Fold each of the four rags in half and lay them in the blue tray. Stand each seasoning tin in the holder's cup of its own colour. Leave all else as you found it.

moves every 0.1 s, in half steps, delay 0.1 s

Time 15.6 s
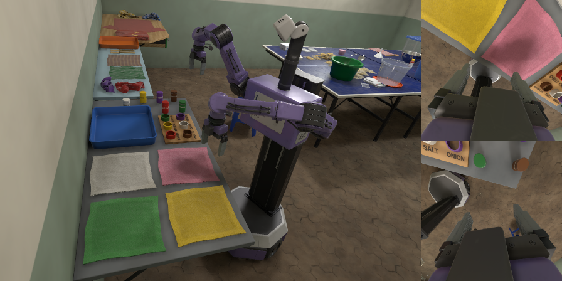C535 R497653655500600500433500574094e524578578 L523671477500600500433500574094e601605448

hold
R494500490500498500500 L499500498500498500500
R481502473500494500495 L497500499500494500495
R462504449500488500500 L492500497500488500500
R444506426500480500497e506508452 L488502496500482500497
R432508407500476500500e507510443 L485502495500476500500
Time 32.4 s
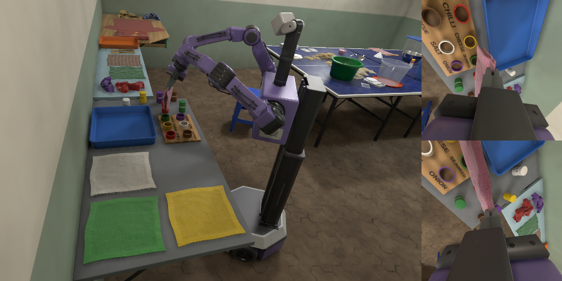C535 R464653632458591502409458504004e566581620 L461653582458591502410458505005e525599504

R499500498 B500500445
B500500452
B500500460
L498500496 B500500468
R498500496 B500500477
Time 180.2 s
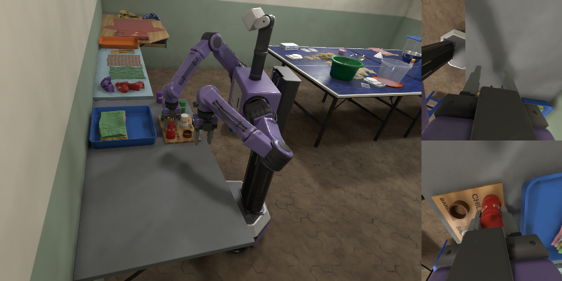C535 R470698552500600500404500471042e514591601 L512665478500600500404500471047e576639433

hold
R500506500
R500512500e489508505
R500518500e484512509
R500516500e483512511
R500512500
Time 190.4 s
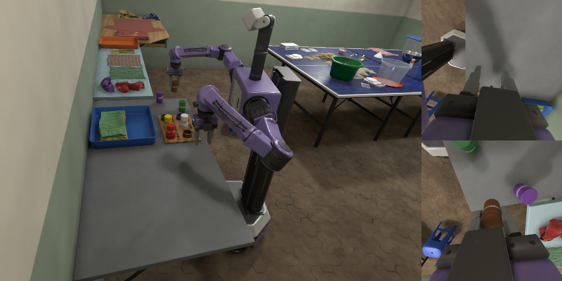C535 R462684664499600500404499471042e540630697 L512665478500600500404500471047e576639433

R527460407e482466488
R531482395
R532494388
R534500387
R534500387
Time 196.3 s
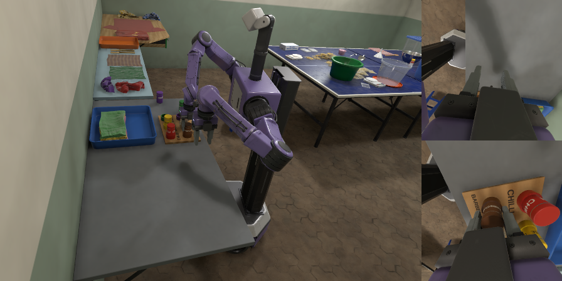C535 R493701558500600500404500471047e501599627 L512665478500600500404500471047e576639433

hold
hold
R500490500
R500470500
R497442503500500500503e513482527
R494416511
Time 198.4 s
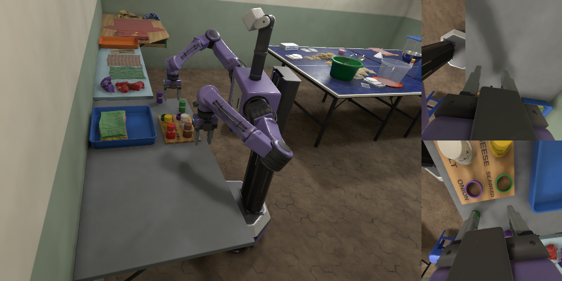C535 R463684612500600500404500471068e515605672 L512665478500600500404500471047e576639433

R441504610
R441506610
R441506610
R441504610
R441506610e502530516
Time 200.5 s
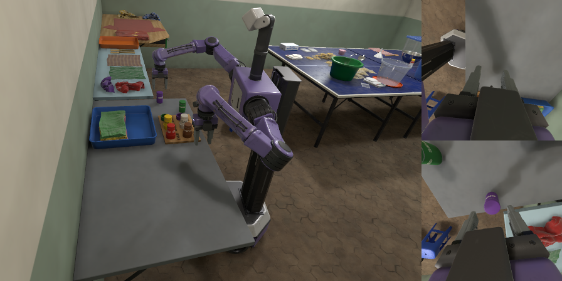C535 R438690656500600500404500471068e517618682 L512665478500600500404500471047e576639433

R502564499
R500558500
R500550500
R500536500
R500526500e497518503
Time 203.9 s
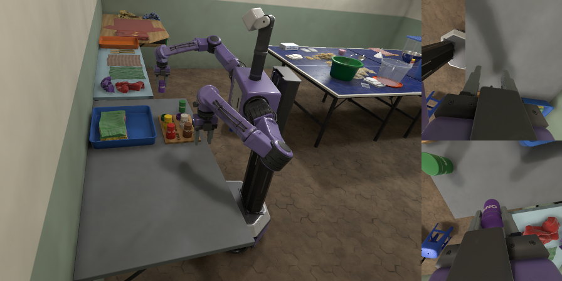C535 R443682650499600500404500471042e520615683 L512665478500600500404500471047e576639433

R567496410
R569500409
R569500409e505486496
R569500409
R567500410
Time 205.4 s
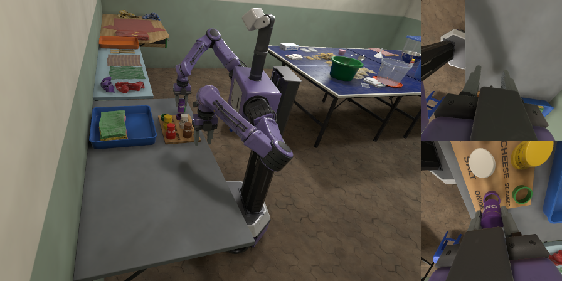C535 R479690604500600501404500471042e515604672 L512665478500600500404500471047e576639433

R500510500
hold
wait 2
R500502500
R499506498
R499508498
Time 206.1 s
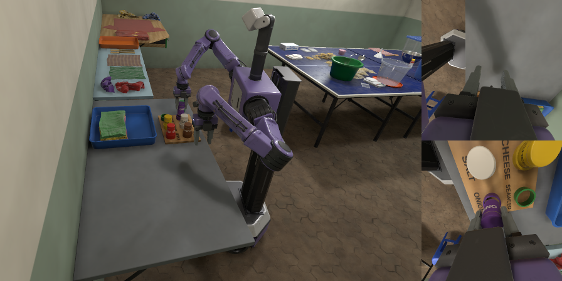C535 R479693604500600500404500471042e514605672 L512665478500600500404500471047e576639433

R500510500
R500512500
R500514500
R500516500
R500516500
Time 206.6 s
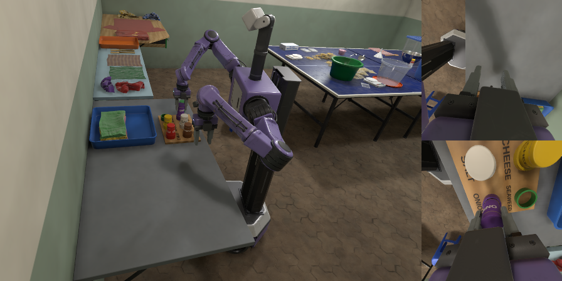C535 R479696603500600500404500471042e513606671 L512665478500600500404500471047e576639433

hold
hold
hold
hold
R500506500
R500512500
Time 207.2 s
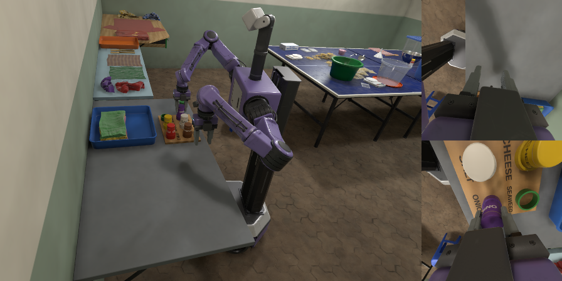C535 R479698603500600500404500471042e512606671 L512665478500600500404500471047e576639433

R500518500
R500516500e493516503
R500512500e495512504
R500508500e497510503
Re498504501
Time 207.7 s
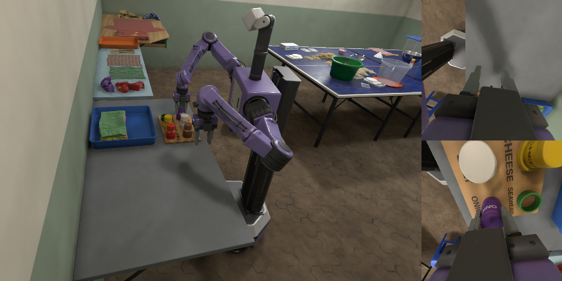C535 R479701603500600500404500471042e511608671 L512665478500600500404500471047e576639433

hold
hold
hold
R500502500500500500510
R500500500500500500505
hold
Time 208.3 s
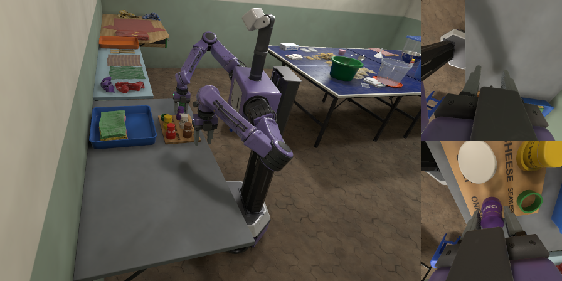C535 R479701603500600500404500471050e511609671 L512665478500600500404500471047e576639433

hold
R500500500500500500515
hold
hold
hold
R501490502
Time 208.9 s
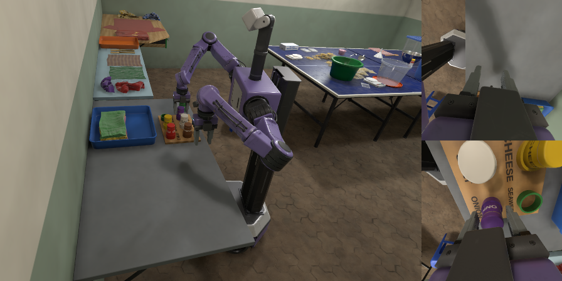C535 R479701603500600500404500471062e511609671 L512665478500600500404500471047e576639433

R501472502
R502446504
R501418508498500501503
R501412528500500500506
R502424558
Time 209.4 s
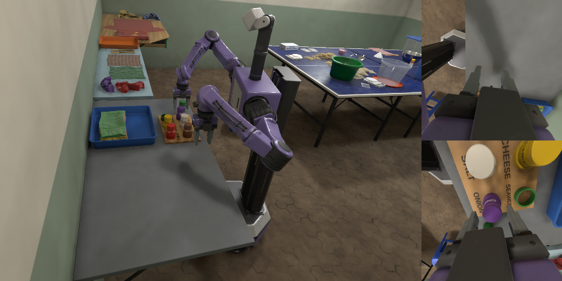C535 R479692604500600500404500471068e514606673 L512665478500600500404500471047e576639433

R502452585e567528570
R502480605
R501498608
R501510599
R503512576
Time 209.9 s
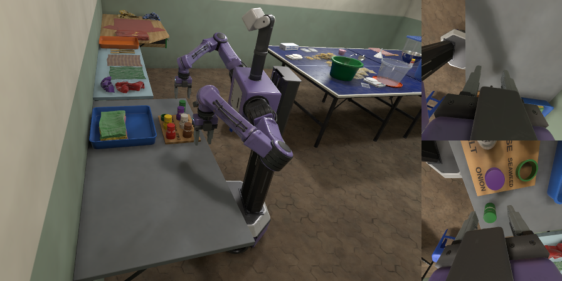C535 R479684622500600499404499471068e528611686 L512665478500600500404500471047e576639433

R503514555
R501510534
hold
hold
hold
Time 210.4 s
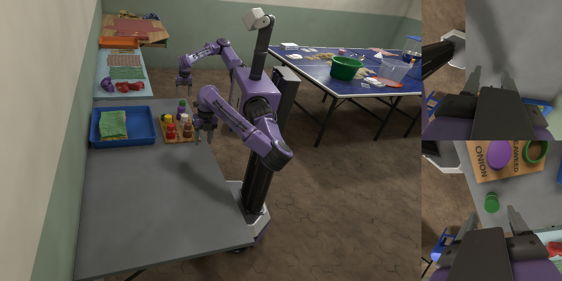C535 R479686631500600500404500471068e535620693 L512665478500600500404500471047e576639433

R501500502
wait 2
R500510500
R500522500
R501540502
R501552502
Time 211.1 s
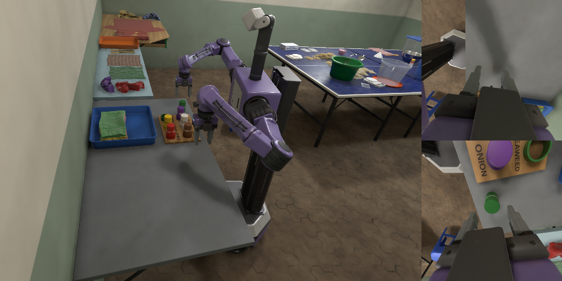C535 R479688632500600500404500471068e535620693 L512665478500600500404500471047e576639433

R501562502
R500564500
R500558500
R500548500
R500536500
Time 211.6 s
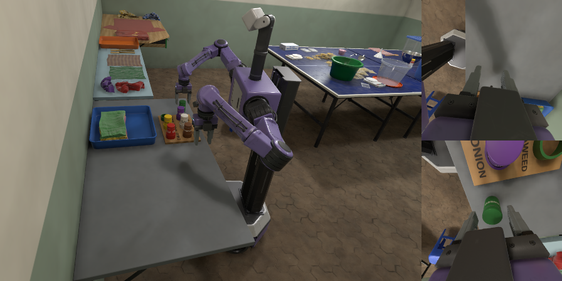C535 R479700632500600500404500471068e532622692 L512665478500600500404500471047e576639433

R500526500
hold
hold
hold
R502500499500500500495
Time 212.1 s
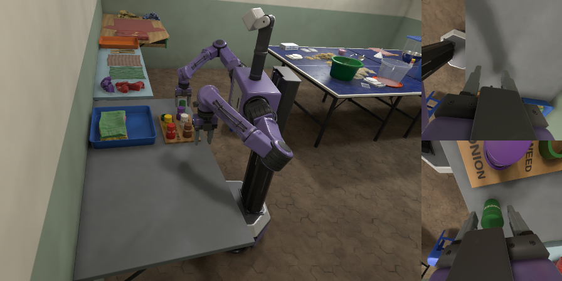C535 R479705632500600500404500471068e531623692 L512665478500600500404500471047e576639433

Re502510504
R500500500500500500495
R500500500500500500495
hold
R500500500500500500495
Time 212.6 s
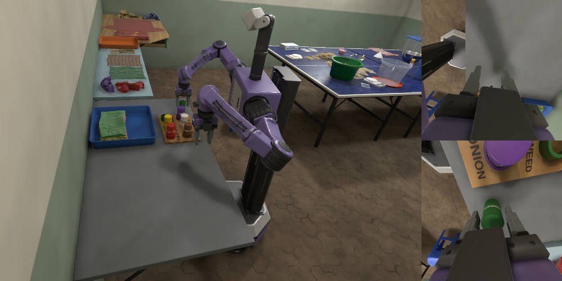C535 R479705632500600500404500471058e531624692 L512665478500600500404500471047e576639433

hold
R500500500500500500495
hold
R500500500500500500495
hold
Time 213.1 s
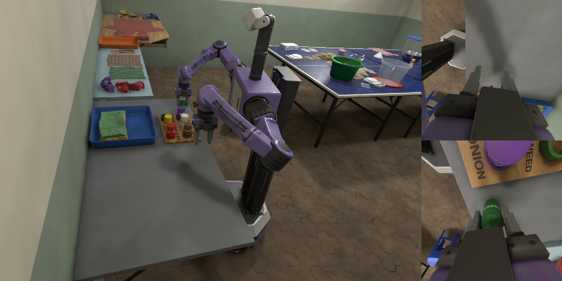C535 R479705632500600500404500471043e531624692 L512665478500600500404500471047e576639433

R500500500500500500495
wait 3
R500500500500500500495
hold
hold
R500484500
R500464500
R500434500
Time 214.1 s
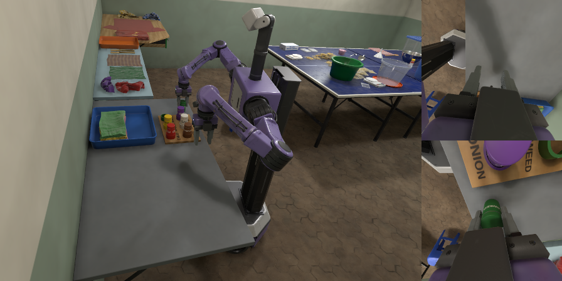C535 R479704632500600500404500471042e531624692 L512665478500600500404500471047e576639433

R499412498
R494400491
R487400479
R474412463
R465430445
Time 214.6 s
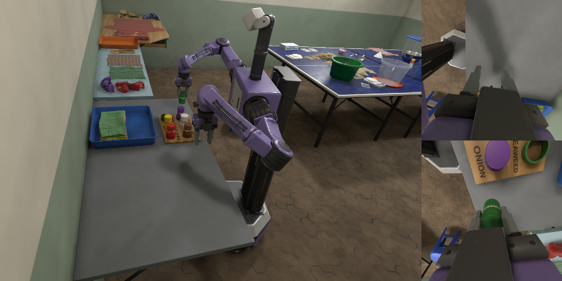C535 R478686630500600500404500471042e534619692 L512665478500600500404500471047e576639433

R454456428
R445478419e429444427
R440492412
R440500410
R439502408
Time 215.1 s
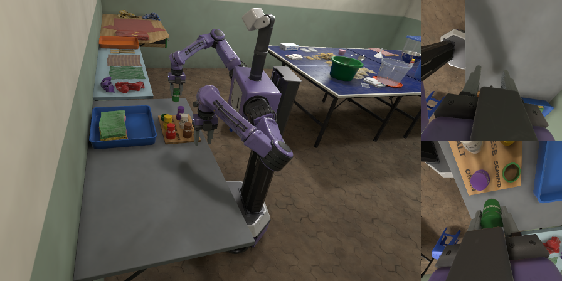C535 R468679615500600501404501471042e522605679 L512665478500600500404500471047e576639433

R442506409
R448526420
R458550433
R472568457e454528462
R483570479
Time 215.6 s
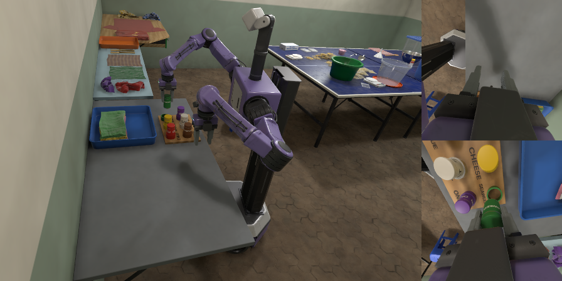C535 R457683598500600501404501471042e508602661 L512665478500600500404500471047e576639433

R493558494
R498542501498500501500
R501524502
hold
hold
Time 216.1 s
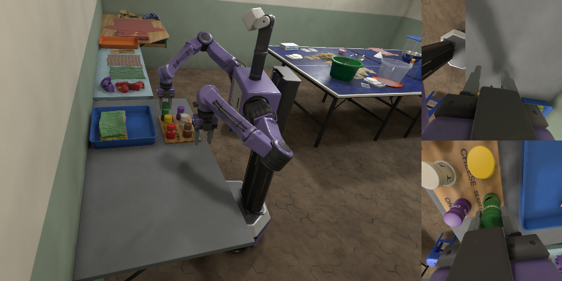C535 R456693597500600500404500471042e504606659 L512665478500600500404500471047e576639433

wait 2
R500502500
R500506500
R500508500
R500510500
R500512500
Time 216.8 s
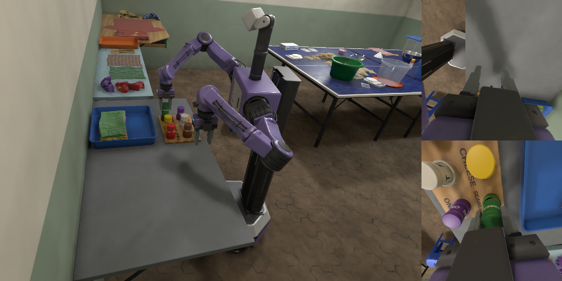C535 R456694597500600500404500471042e503607659 L512665478500600500404500471047e576639433

R500514500
R500516500
R500516500
hold
hold
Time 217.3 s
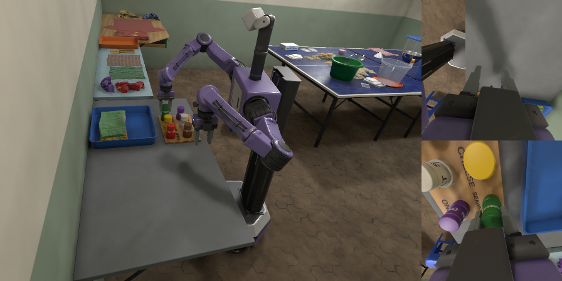C535 R456697597500600500404500471042e502608658 L512665478500600500404500471047e576639433

hold
hold
R500506500
R500514500
R500518500
R500516500
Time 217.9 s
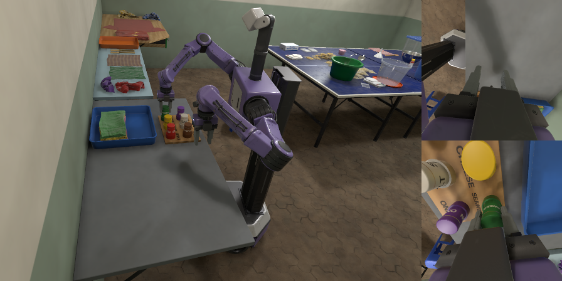C535 R456699597500600500404500471042e502609658 L512665478500600500404500471047e576639433

R500512500
R503508501
hold
hold
R500502500
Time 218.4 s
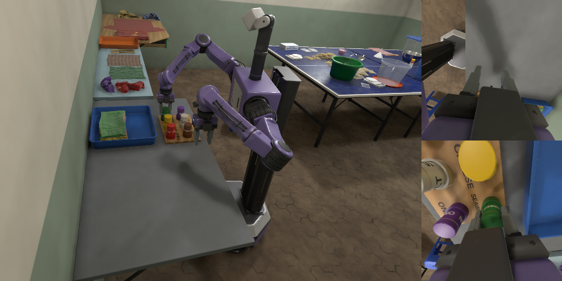C535 R456701597500600500404500471042e501609658 L512665478500600500404500471047e576639433

hold
hold
R500502500500500500510
R500500500500500500505
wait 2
R500498500500500500515 L500500500500500500505
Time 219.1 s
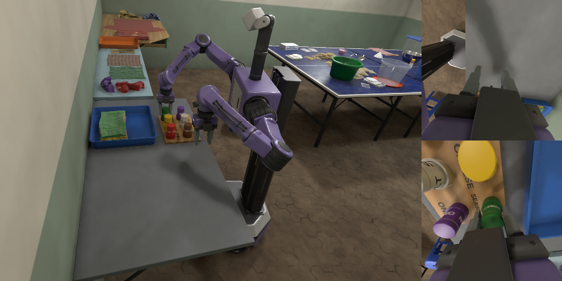C535 R456701597500600500404500471047e501609657 L512665478500600500404500471047e576639433

hold
hold
hold
R500496500 L500500500500500500505
R500480500
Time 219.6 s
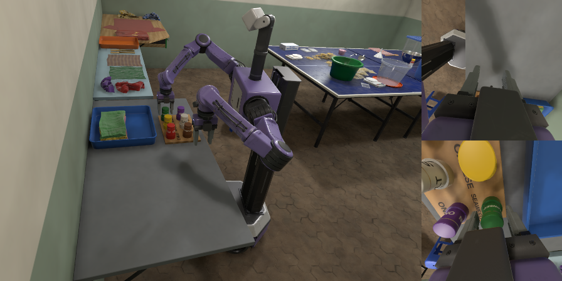C535 R456701597500600500404500471062e501609657 L512665478500600500404500471052e576639433

R500458500500500500503 L500500500500500500506
R501428502e521476515
R499402507500500500510 L500498500500500500505
R493392525
R486392545500500500505 L501498502500500500505
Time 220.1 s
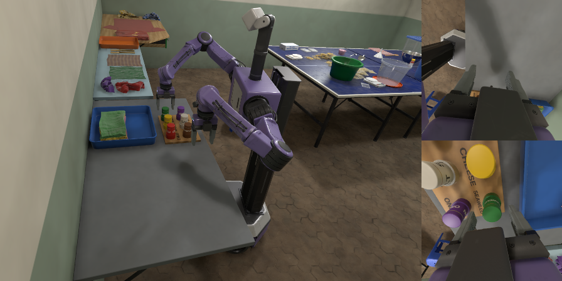C535 R456692597500600500404500471075e504606659 L512665478500600500404500471068e576639433

R483400563
R481406575500500500505 L501500502500500500505
R477412583e539494542
R475418588500500500505 L500500500500500500505
R474424595
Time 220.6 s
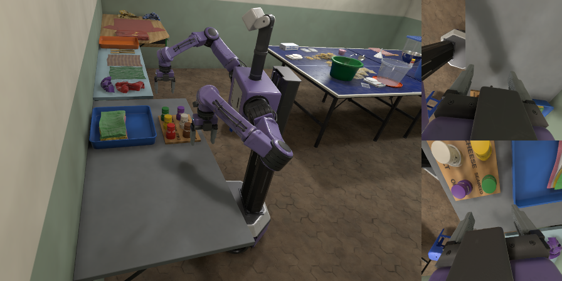C535 R452671609500600500404500471085e513601666 L512665478500600500404500471078e576639433

R475432597500500500503 L500500500500500500506
R477444591
R479458580 L502500499500500500505
R484470562
R488482544
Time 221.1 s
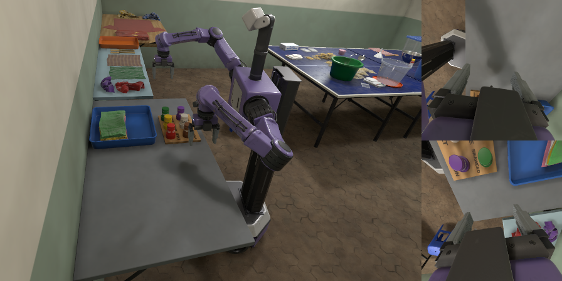C535 R447657628500600499404499471093e518601673 L512665478500600500404500471094e576639433

R493490525
R496496512
hold
hold
hold
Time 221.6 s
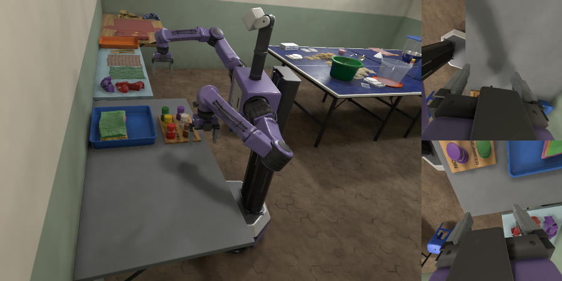C535 R446655633500600500404500471093e519602674 L512665478500600500404500471094e576639433

hold
hold
hold
hold
hold
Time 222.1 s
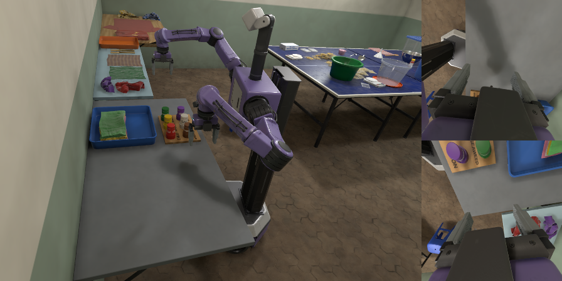C535 R446655633500600500404500471093e519602674 L512665478500600500404500471094e576639433

hold
hold
hold
hold
hold
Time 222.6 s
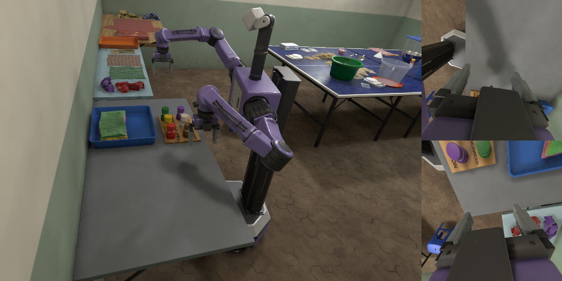C535 R446655633500600500404500471093e519602674 L512665478500600500404500471094e576639433

done
